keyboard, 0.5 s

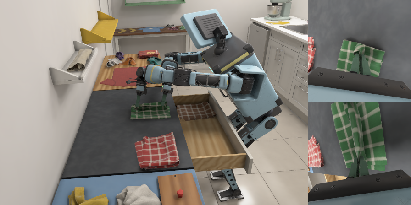R 24 753 1411, -26 86 -43, -6 43 90, 5. L -139 752 1407, -23 86 -46, -7 46 89, 5. Base. Camera 1600, -2 46 89, 100 4 0

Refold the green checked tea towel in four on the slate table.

R> d2 f17 w5 k5 x5 L> d1 f17 w7 k6 l1 x5
